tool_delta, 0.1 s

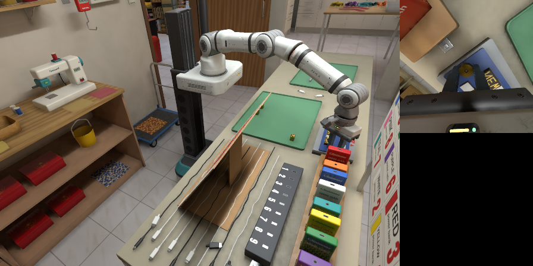R 469 602 656, 0 100 -1, -44 1 90, 27. Base. Camera 642, -5 59 80, 100 9 0

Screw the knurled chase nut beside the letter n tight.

R500501500500500544490 B500500500
